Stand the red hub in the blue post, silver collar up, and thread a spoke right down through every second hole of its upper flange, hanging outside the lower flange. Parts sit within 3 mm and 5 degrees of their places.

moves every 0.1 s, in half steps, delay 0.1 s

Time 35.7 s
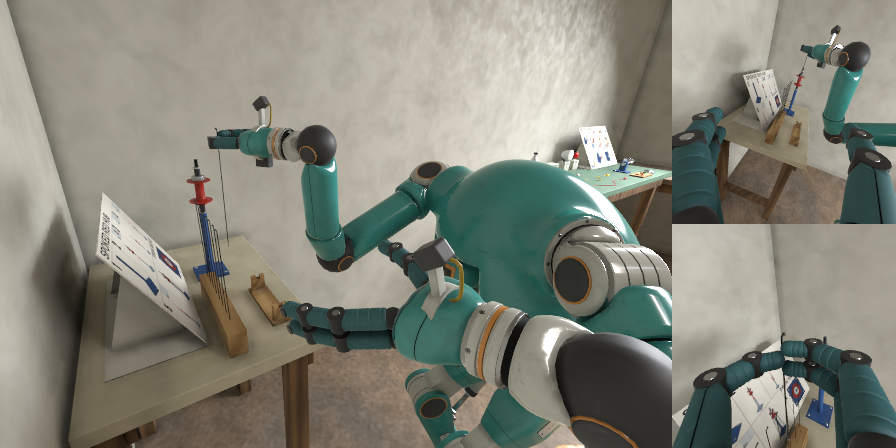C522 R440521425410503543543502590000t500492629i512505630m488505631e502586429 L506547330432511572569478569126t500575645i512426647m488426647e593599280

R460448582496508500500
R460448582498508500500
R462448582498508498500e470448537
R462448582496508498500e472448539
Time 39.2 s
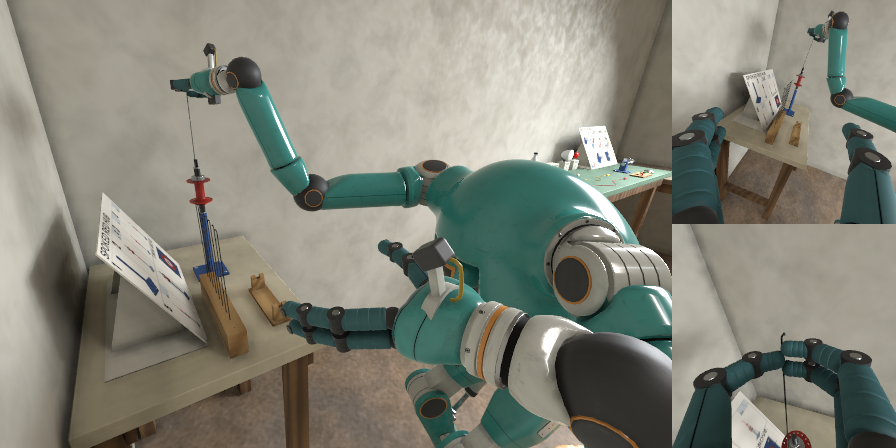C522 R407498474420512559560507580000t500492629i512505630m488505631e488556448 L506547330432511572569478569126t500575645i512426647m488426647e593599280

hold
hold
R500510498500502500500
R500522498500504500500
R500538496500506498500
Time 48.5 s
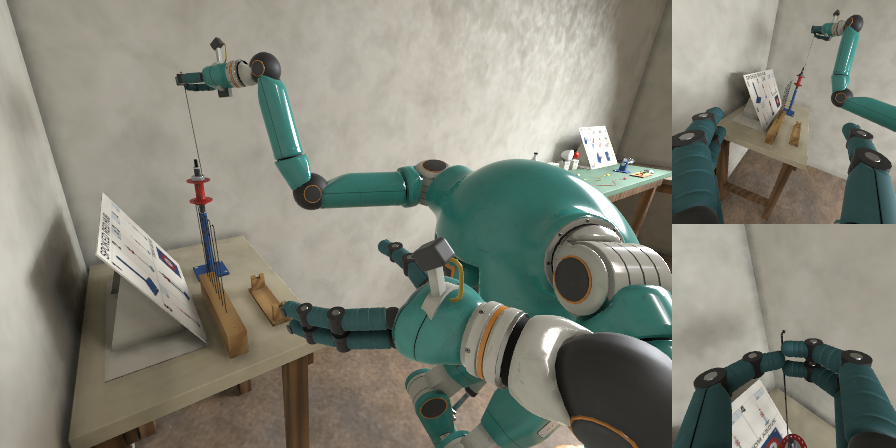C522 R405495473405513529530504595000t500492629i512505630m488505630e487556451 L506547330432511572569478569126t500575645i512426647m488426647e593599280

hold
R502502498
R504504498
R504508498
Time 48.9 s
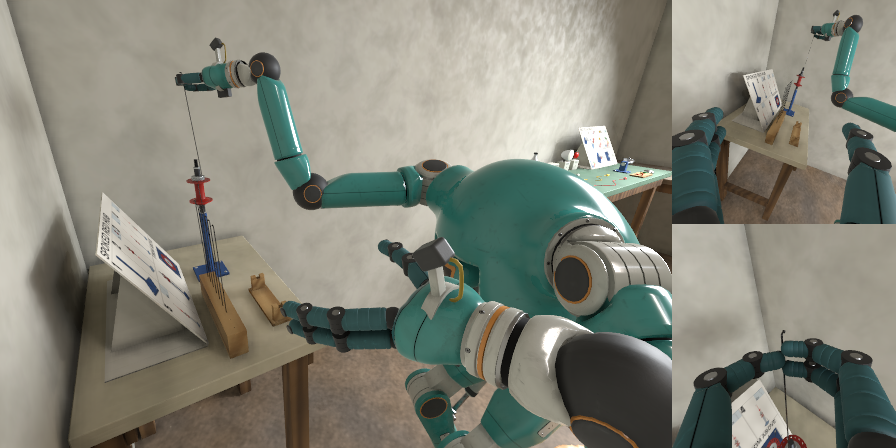C522 R405495473405513529530504595000t500492629i512505630m488505630e487556451 L506547330432511572569478569126t500575645i512426647m488426647e593599280

R506508498
R506508498
R504508498
R500510498
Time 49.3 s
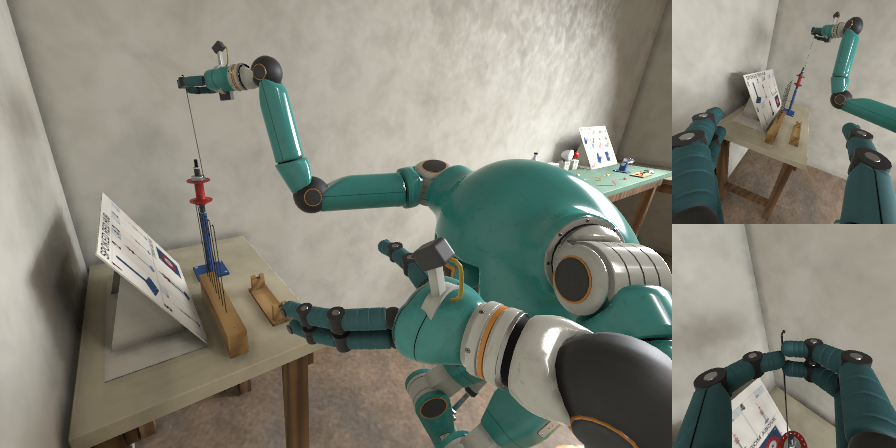C522 R407497473405513529530504595000t500492629i512505630m488505630e487558450 L506547330432511572569478569126t500575645i512426647m488426647e593599280

R500512500
R500512500
R500510498
R500506498
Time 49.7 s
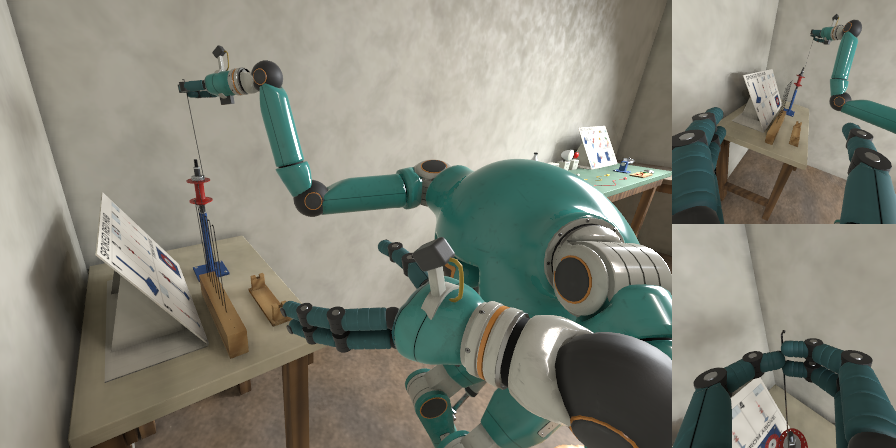C522 R407499473405513529530504595000t500492629i512505630m488505630e488560450 L506547330432511572569478569126t500575645i512426647m488426647e593599280

hold
hold
R500510500500500498500
R500522500e500518508
R500538500500500498500
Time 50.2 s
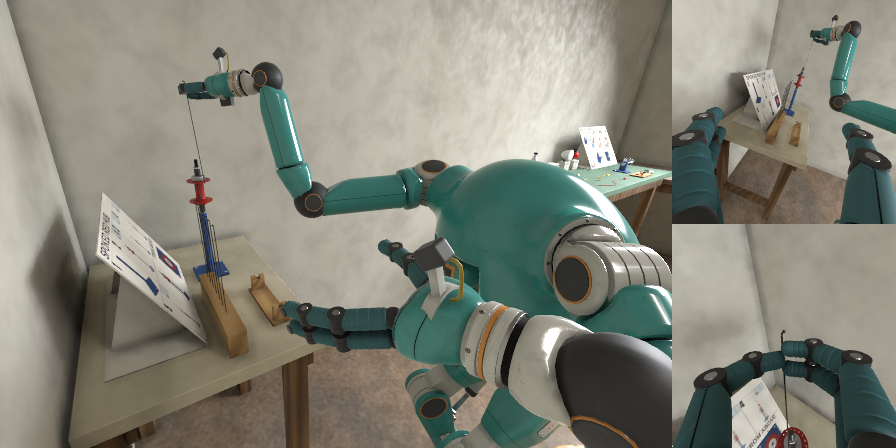C522 R407500473405513529530503595000t500492629i512505630m488505631e488561450 L506547330432511572569478569126t500575645i512426647m488426647e593599280

R502550500
R504556496498500498500
R504560494500502498500
R506566494
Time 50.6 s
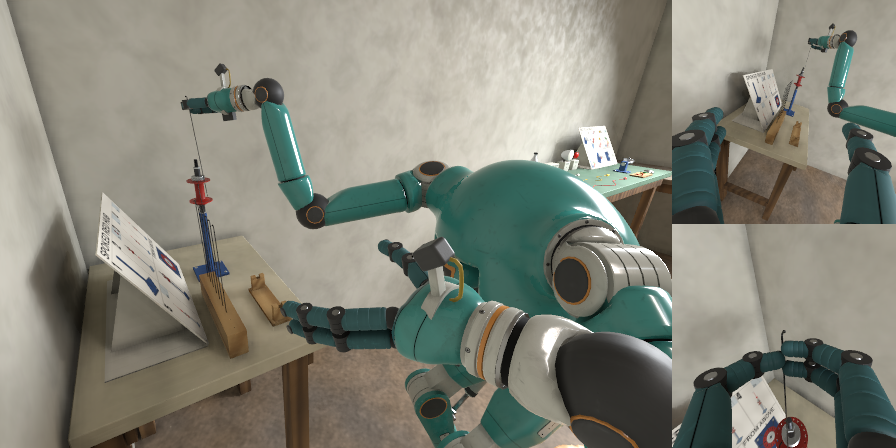C522 R407510472405515529530504595000t500492629i512505630m488505631e489570451 L506547330432511572569478569126t500575645i512426647m488426647e593599280

R508572494
R510580494500502502500
R510586492e536580504
R508582492502502502500
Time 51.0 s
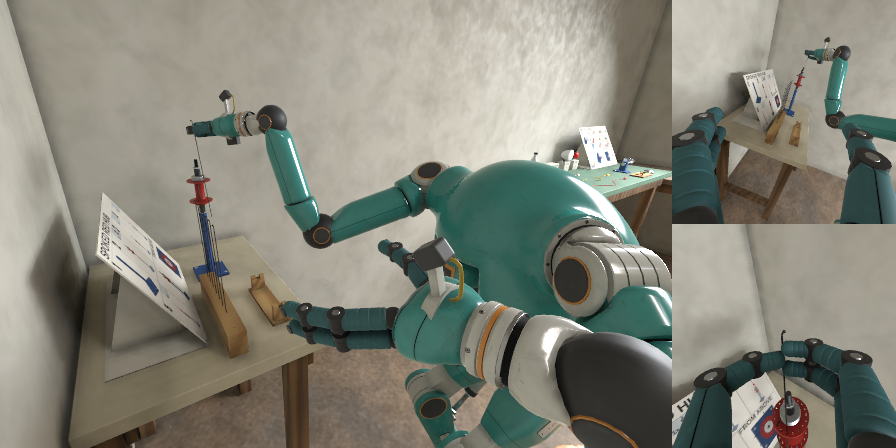C522 R409526471406514530531503595000t500492629i512505630m488505631e494585450 L506547330432511572569478569126t500575645i512426647m488426647e593599280

R508574494
R508570494
R506562496502500502500
R504546496
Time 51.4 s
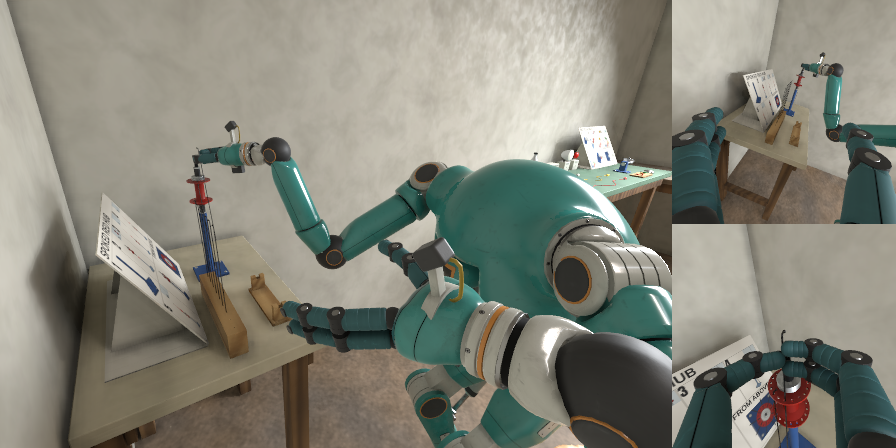C522 R411542470406513531531503595000t500492629i512506630m488505630e502599450 L506547330432511572569478569126t500575645i512426647m488426647e593599280

R502530498
hold
R500506500
hold
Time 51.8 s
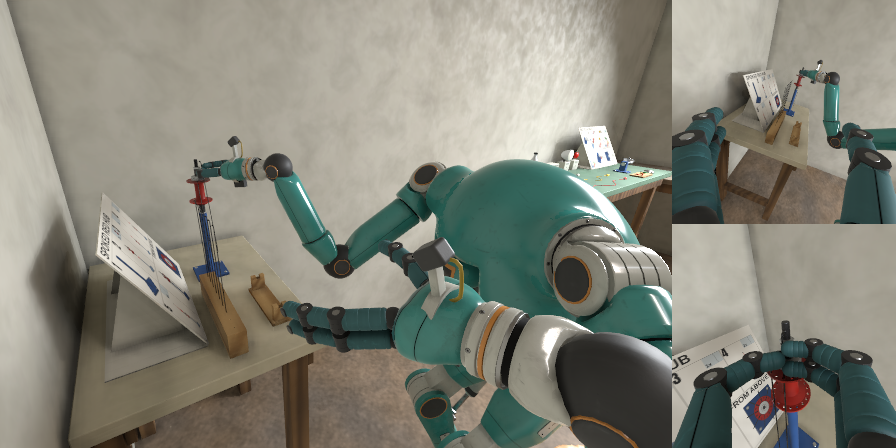C522 R412549469406512531531502595000t500492629i512506630m488505630e506605450 L506547330432511572569478569126t500575645i512426647m488426647e593599280

hold
R500498500i500499500
R500496500t500501500
R500496502t500499500i500501500m500501500
R502496500t500498500i500503500m500502500
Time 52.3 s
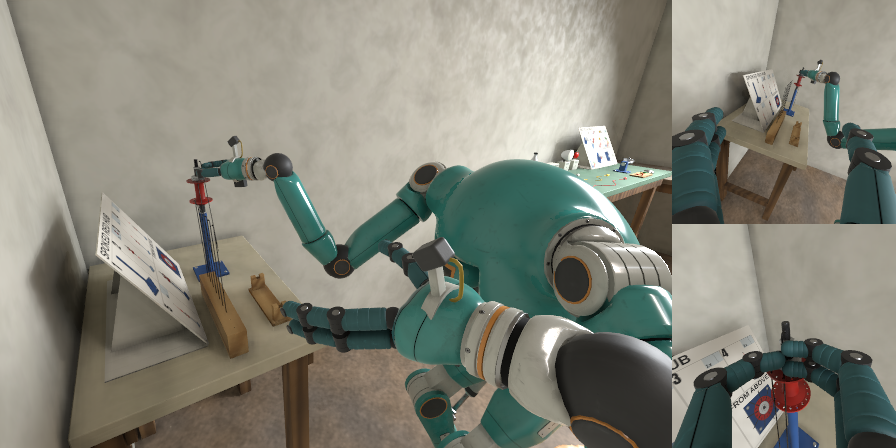C522 R412549469406512531531502595000t500492629i512505630m488505631e506605450 L506547330432511572569478569126t500575645i512426647m488426647e593599280

R510498494t500496500i500504500m500504500
R521502485t500493500i500508500m500509500
R534508468502500502500
R543510448502498502500e529526477
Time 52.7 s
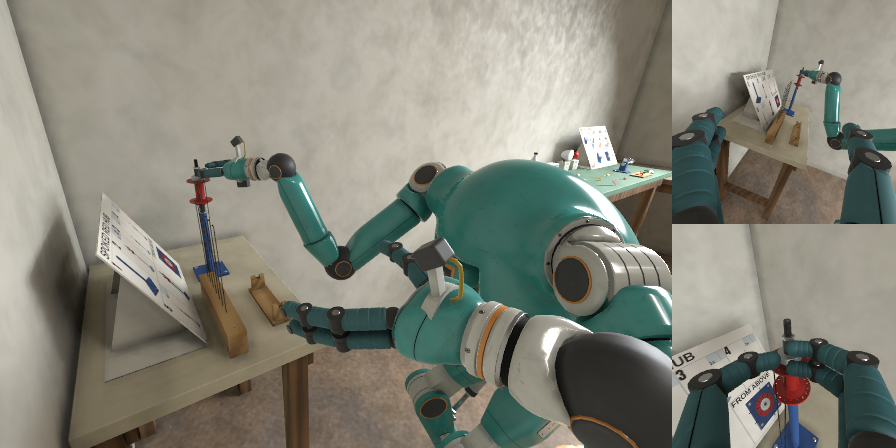C522 R415549467406512531531502595007t500487629i512511630m488511630e507606449 L506547330432511572569478569126t500575645i512426647m488426647e593599280

R550514426502494502500e535528470
R552516414502494504500e544528460
R554518408502494504500e550528456
R554516408502494504500e550524456
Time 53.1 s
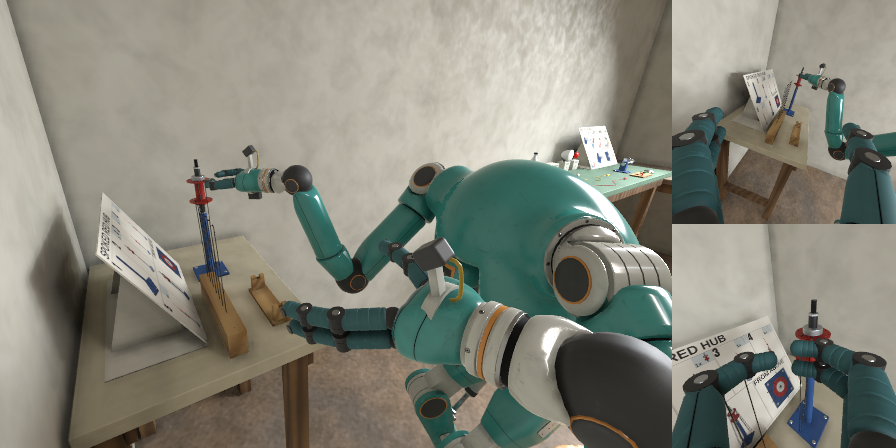C522 R426552451404509527528502596013t500485629i512514630m488515631e515612443 L506547330432511572569478569126t500575645i512426647m488426647e593599280

R554516410502494504500e552522458
R554516410504494504500e554520461
R556516409504494504500e554518465
R554518406502494504500e554516468
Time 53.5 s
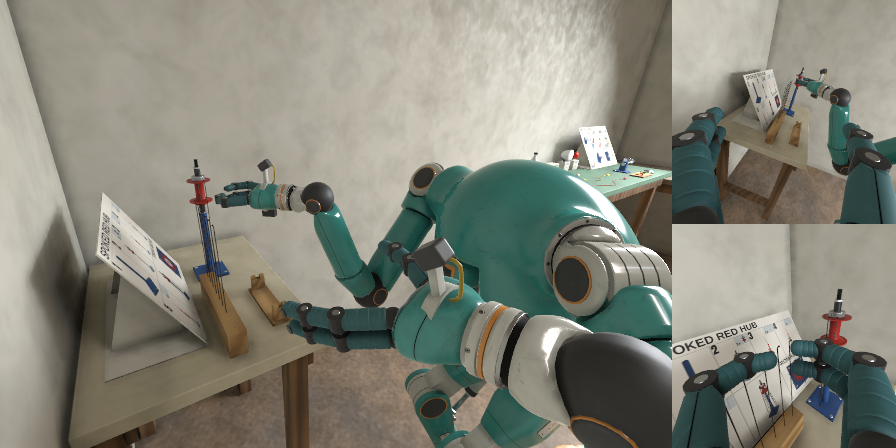C522 R438555432403506523523501597013t500485629i512514630m488515631e526617434 L506547330432511572569478569126t500575645i512426647m488426647e593599280

R548522408502494504500e549514476
R540528410502492502500e528514499
R524538415502494502500e516514511
R503544428502494504500
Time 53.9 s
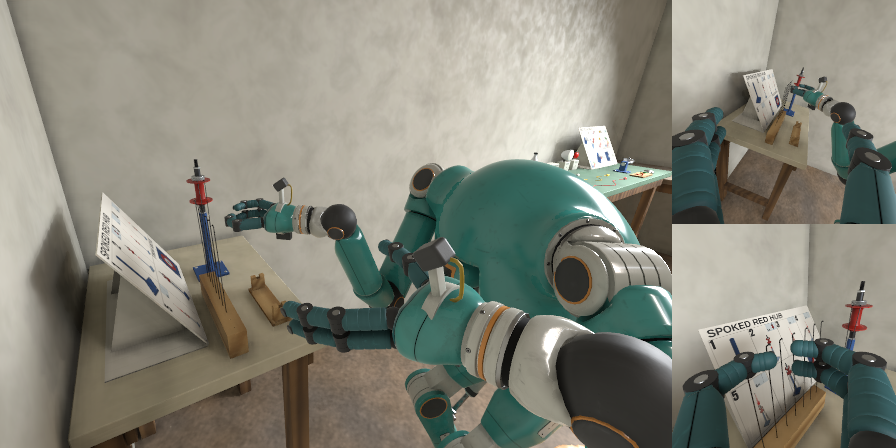C522 R449561412402503518518500598013t500485629i512514630m488515631e536620429 L506547330432511572569478569126t500575645i512426647m488426647e593599280

R482536451
R469524475502496500500
R466510492
R472504501
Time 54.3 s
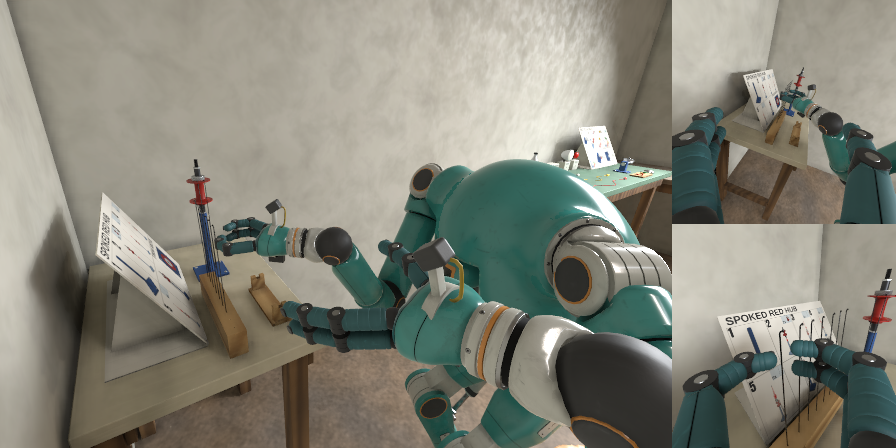C522 R445567403401501516516499599013t500485629i512514630m488515631e537621430 L506547330432511572569478569126t500575645i512426647m488426647e593599280

R484500503
hold
hold
hold
Rt500505500i500495500m500495500
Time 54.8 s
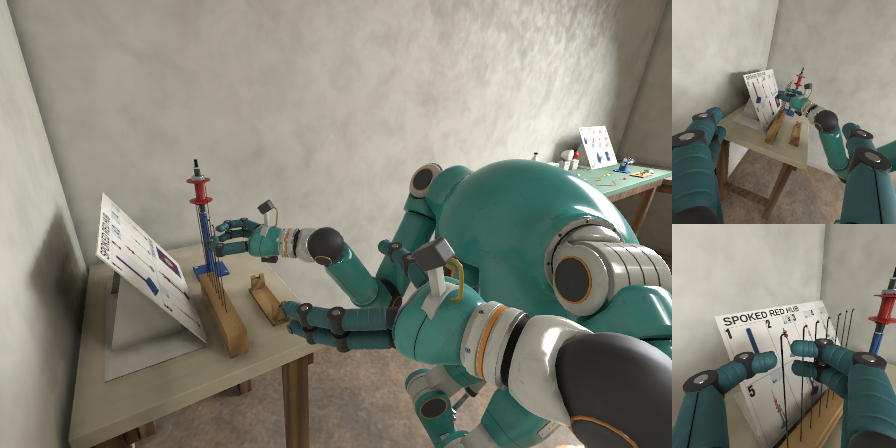C522 R442567403401501516516499599013t500485629i512514630m488515631e535620431 L506547330432511572569478569126t500575645i512426647m488426647e593599280

hold
Rt500505500i500495500m500495500
Rt500504500i500495500m500495500
Ri500495500m500495500
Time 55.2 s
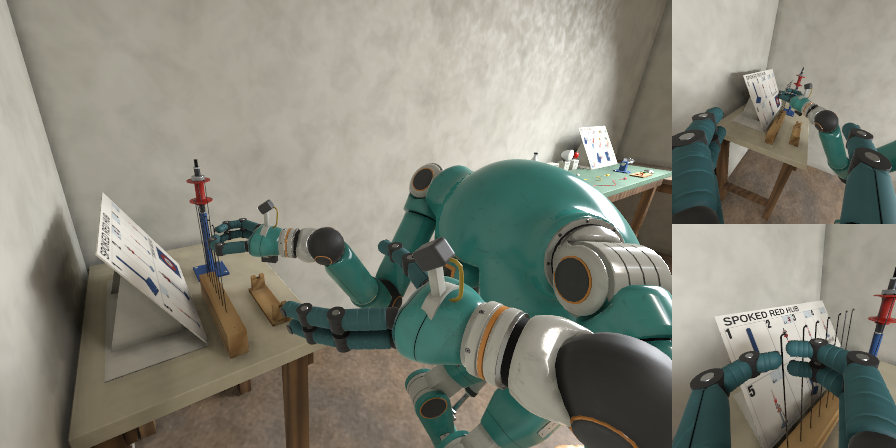C522 R442568403401501516516499599003t500490629i512509631m488510631e535620431 L506547330432511572569478569126t500575645i512426647m488426647e593599280

Rt500503500i500495500m500495500
Rt500499500i500499500m500499500
Rt500502499i500498499m500498499
Rt500503498i500497498m500497498
Rt500504498
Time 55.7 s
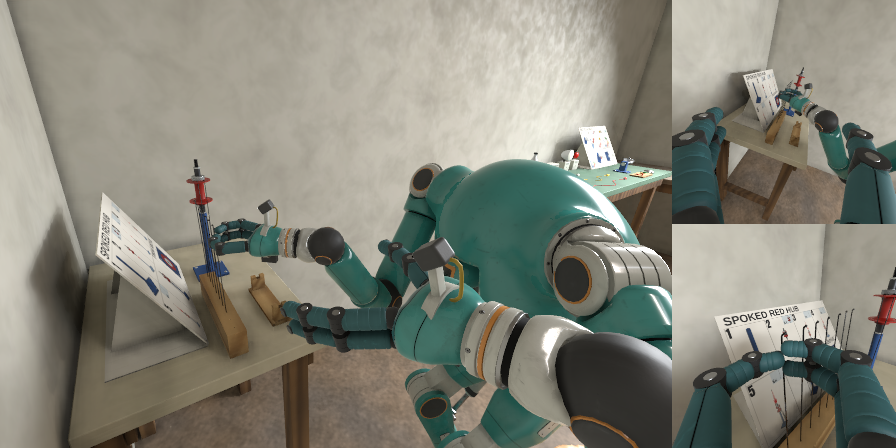C522 R442568403401501516516499599000t500492629i512505631m488505630e535620431 L506547330432511572569478569126t500575645i512426647m488426647e593599280

hold
R502494500m500498499
R506484500498500502500t500502499i500498499
R506464500
R504440500m500499499e471474479
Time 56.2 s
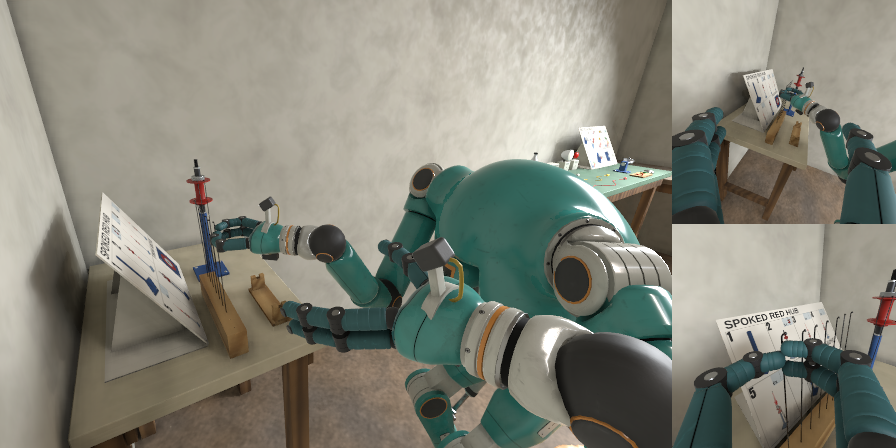C522 R442565403401501516516500599000t500493629i512505630m488505630e535620430 L506547330432511572569478569126t500575645i512426647m488426647e593599280

R504422504t500501499e461462474
R507412512500496498500e461458474
R509408526500490498500e459456478
R504410546498484496500m500499500e450454490
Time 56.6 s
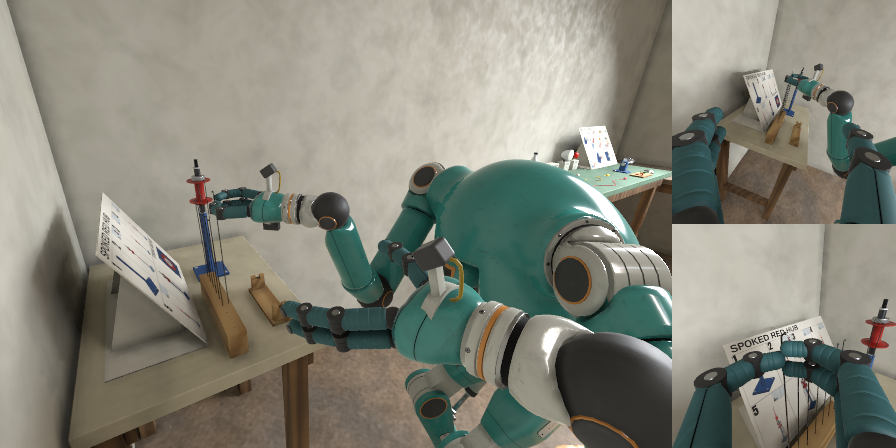C522 R444548405401501513513500599000t500493629i512505630m488505630e528612425 L506547330432511572569478569126t500575645i512426647m488426647e593599280

R489416562498482496500
R471424573500480496500
R458432576500480496500i500499500
R454434578498480496500e426436537
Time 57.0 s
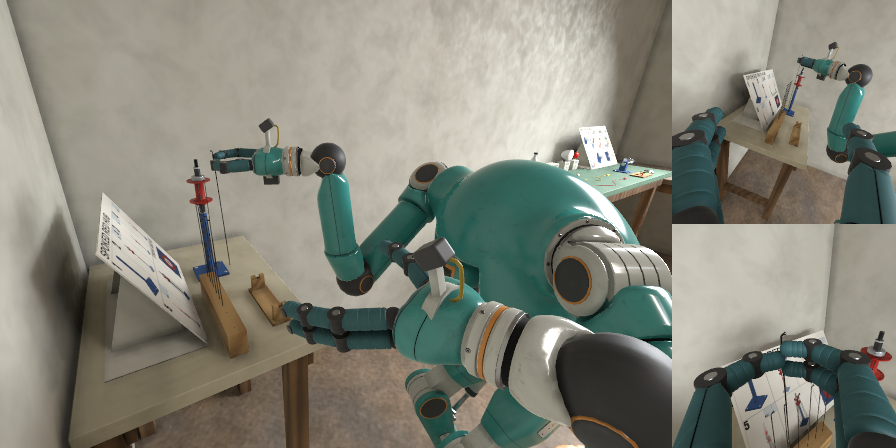C522 R440531418400504499499500600000t500493629i512504630m488505630e516602425 L506547330432511572569478569126t500575645i512426647m488426647e593599280

R454434578498480496500e428432545
R456434580498480496500e432424549
R456434580498480496500
R456434578500480496500
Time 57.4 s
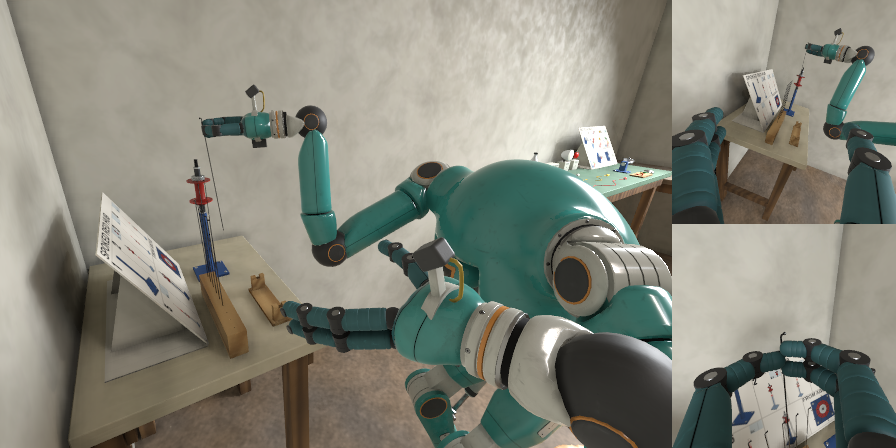C522 R430516434401507484485501599000t500493629i512504630m488505630e500587434 L506547330432511572569478569126t500575645i512426647m488426647e593599280

R456434578500478496500
R456434578498478496500
R456438576498480496500
R459444572500482496500
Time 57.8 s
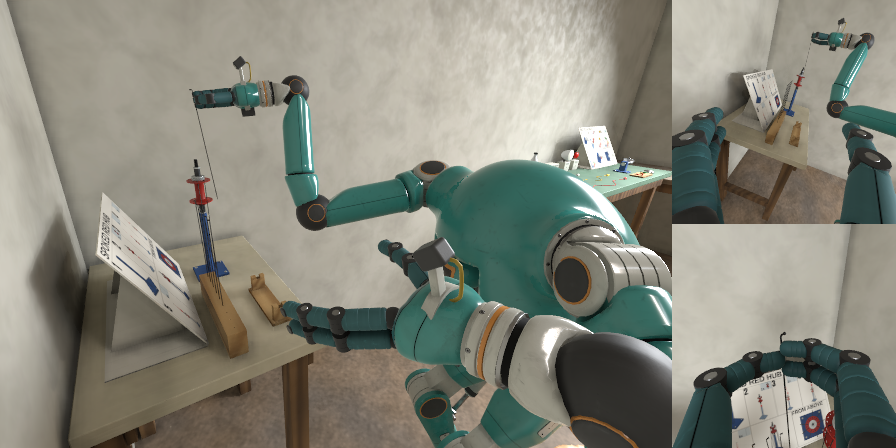C522 R420502451406511469469502595000t500492629i512504630m488505630e490568446 L506547330432511572569478569126t500575645i512426647m488426647e593599280

R461458564500486498500
R465474554498490498500
R466488544500492498500
R466496542500492500500
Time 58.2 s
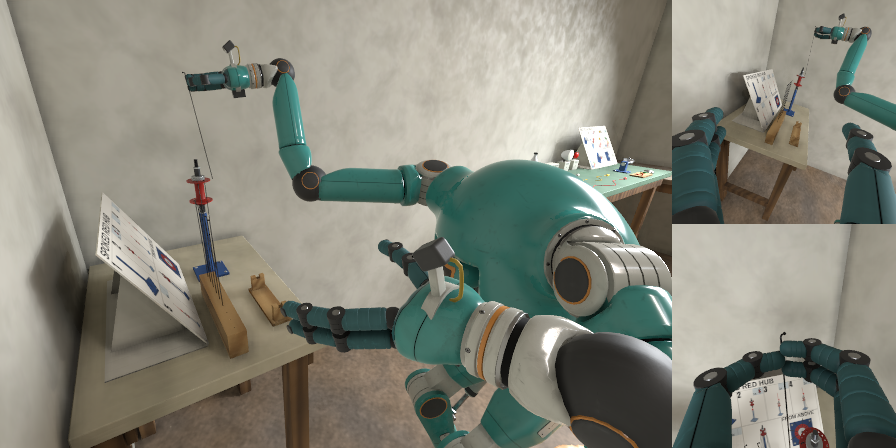C522 R411494464410513459460503591000t500492629i512504630m488505630e486553458 L506547330432511572569478569126t500575645i512426647m488426647e593599280

R468500539500494500500
R475502531500496498500
R485502519500498500500
hold
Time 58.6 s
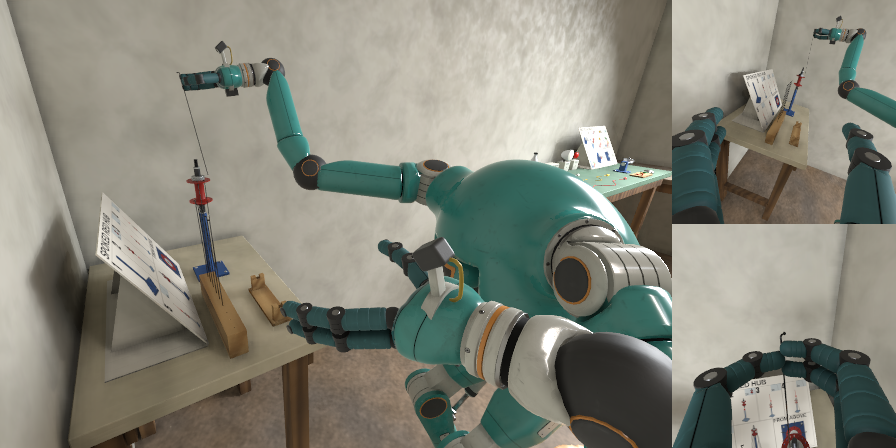C522 R405494471412514455455504589000t500492629i512504630m488505630e486547465 L506547330432511572569478569126t500575645i512426647m488426647e593599280

R498500502500500500500
hold
R500500500
R502502498
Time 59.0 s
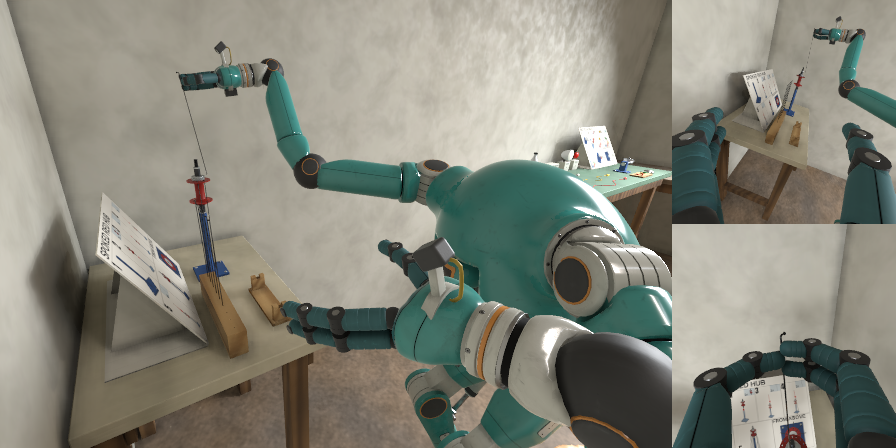C522 R405494471412514455455504589000t500492629i512504630m488505630e486546466 L506547330432511572569478569126t500575645i512426647m488426647e593599280

R502506496
R502508496
R502508496
R502508498
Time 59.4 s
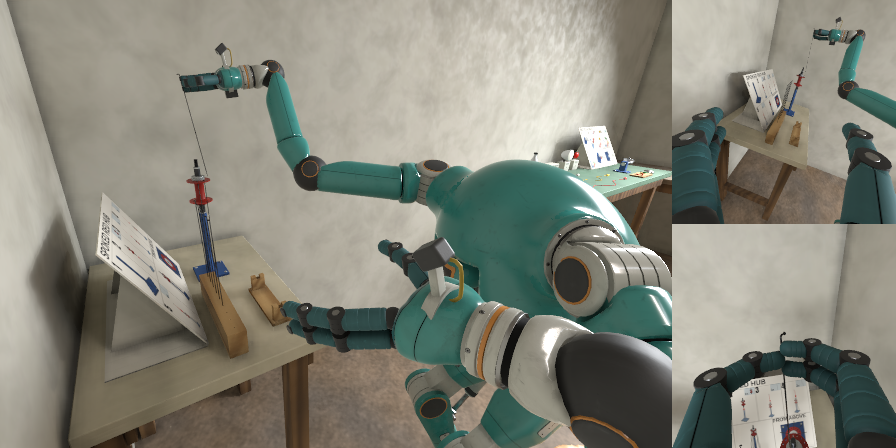C522 R405496471412514455455504589000t500492629i512504630m488505630e486548465 L506547330432511572569478569126t500575645i512426647m488426647e593599280

R500510498
R500510500
R502510500
R502510500
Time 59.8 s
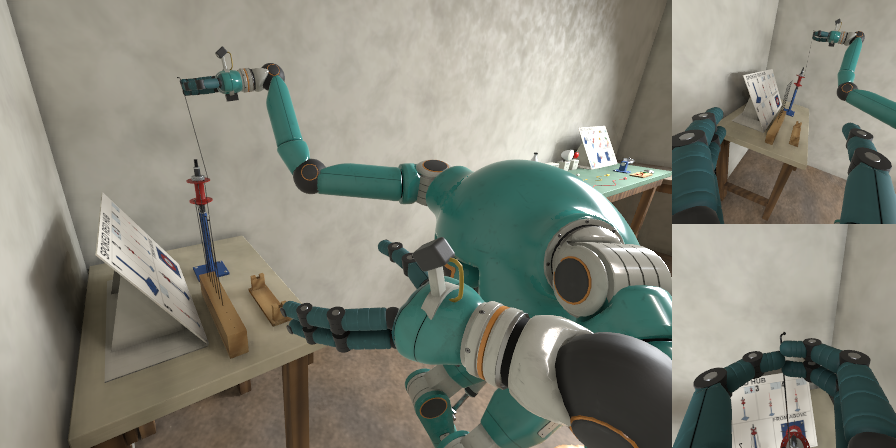C522 R405498471412514455455504589000t500492629i512504630m488505630e486550465 L506547330432511572569478569126t500575645i512426647m488426647e593599280

R500510500
R500506500
hold
hold
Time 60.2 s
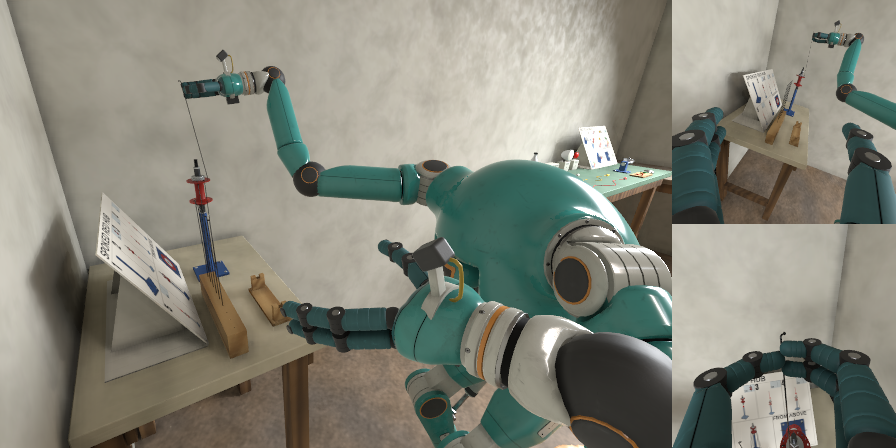C522 R406499471412514455455504589000t500492629i512504630m488505630e486551465 L506547330432511572569478569126t500575645i512426647m488426647e593599280

R500510502
R502522504498500498500
R502538506
R504550506498500498500
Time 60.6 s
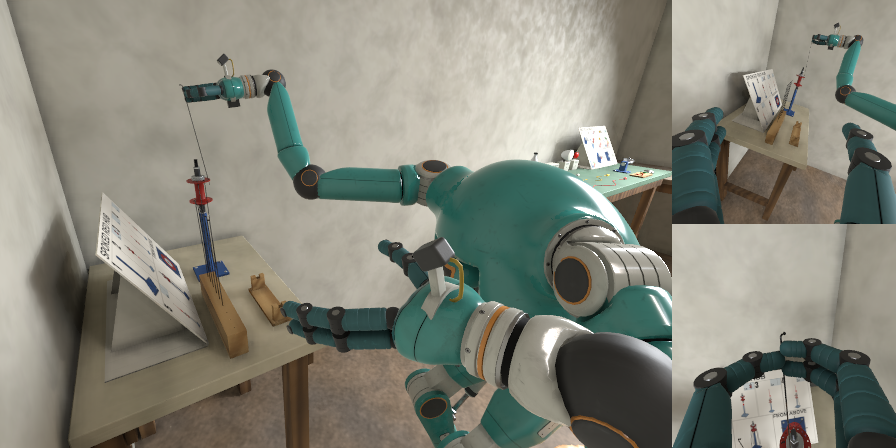C522 R406502471412514455455505589000t500492629i512504630m488505630e486553465 L506547330432511572569478569126t500575645i512426647m488426647e593599280

R504558504
R506562502498500500500
R508566500
R510572500
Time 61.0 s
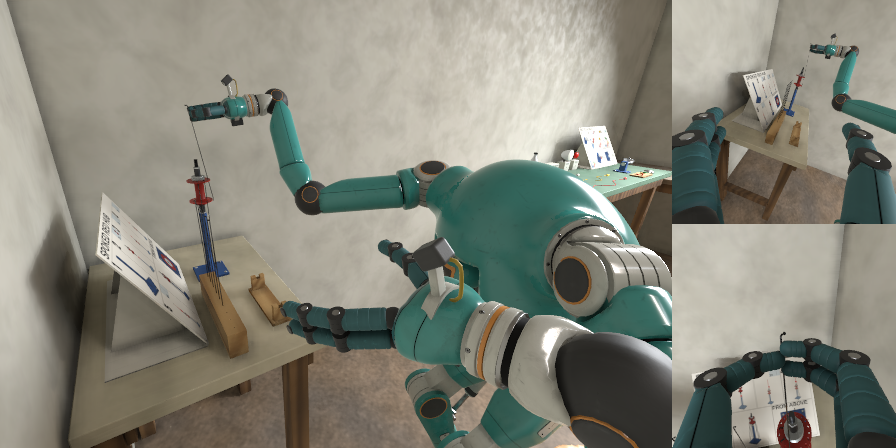C522 R407515472412514455455506589000t500492629i512504630m488505630e487564463 L506547330432511572569478569126t500575645i512426647m488426647e593599280

R512580503500498502500
R512584503
R512584503500500502500e525568483
R510576500500500502500e525560481
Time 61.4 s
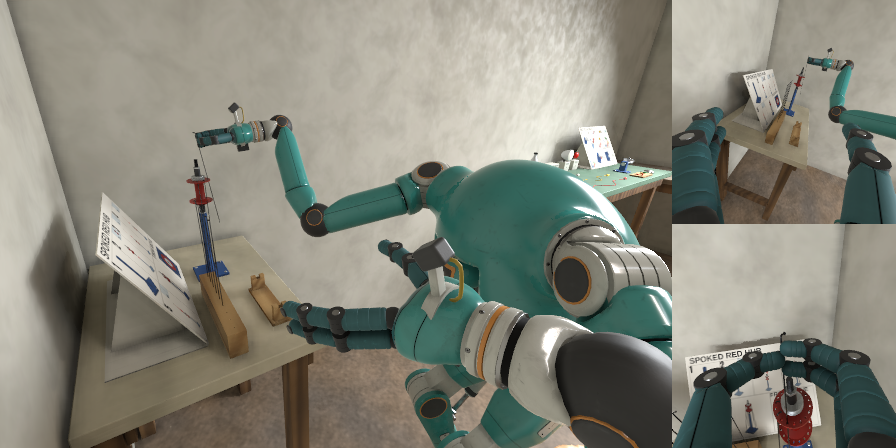C522 R410532473412513454455506589000t500492629i512504631m488505630e490579461 L506547330432511572569478569126t500575645i512426647m488426647e593599280

R508570498
R508564500500500502500
R506546502
R504530500
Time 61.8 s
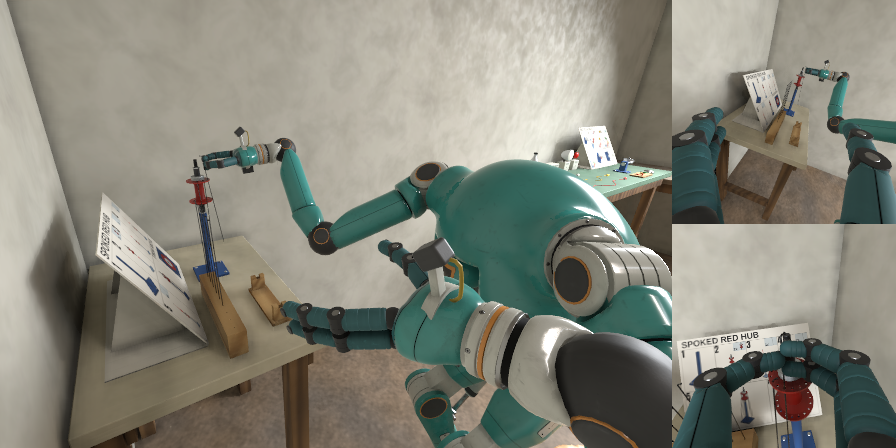C522 R412547473412511455455505589000t500492629i512504631m488505630e496591458 L506547330432511572569478569126t500575645i512426647m488426647e593599280

hold
R500504500
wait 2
R500498500t500501500
R498496500t500501500i500499500
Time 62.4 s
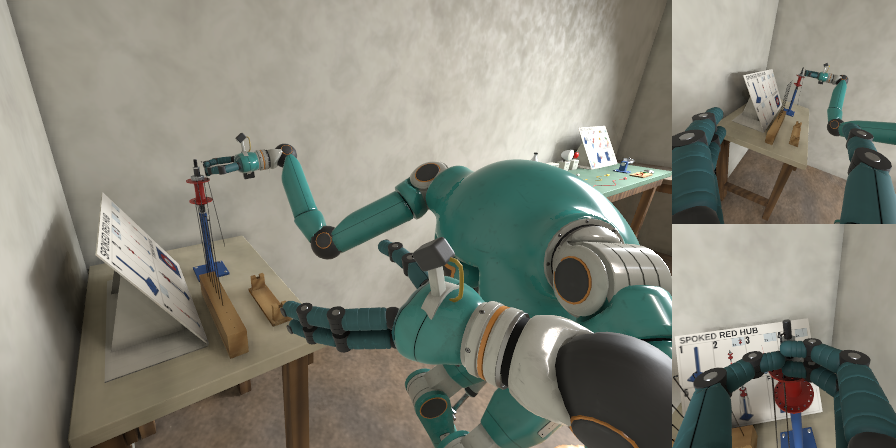C522 R412550473412511454455505589000t500492629i512504631m488505630e498594458 L506547330432511572569478569126t500575645i512426647m488426647e593599280

R498496500t500498500i500502500m500502500
R500496500500498502500t500497500i500503500m500503500
R500498502502494504500t500495500i500505500m500505500
R498498506506488508500t500492500i500510500m500509500
